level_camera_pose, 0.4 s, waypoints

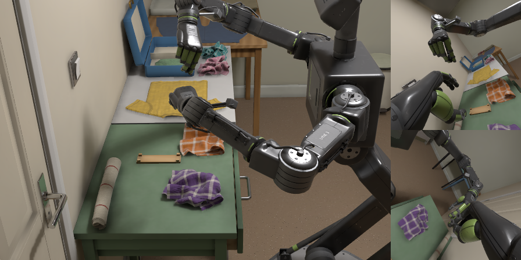R -46 642 1493, -29 95 -10, 32 0 -95, 0, tips 15 50 118, 27 49 125, 5 39 120, -10 41 61, -21 40 55. L -47 729 1389, -13 82 56, 23 57 -79, 56, tips 15 -11 124, 24 -82 125, 6 -82 125, -10 -41 66, -22 -39 60. Base. Camera 1828, -2 50 87, 100 3 0
R488661623471595490532500405000t500500500i500500500m500500500r500500500l500500500 L488682597487582556523557421056t500500500i500500500m500500500r500500500l500500500 B500500500

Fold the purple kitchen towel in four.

R488661623471595490532500405001t493494502i502504501m497510506r500500501l501500500 L484690587500579561561548437056i501500500l500500499
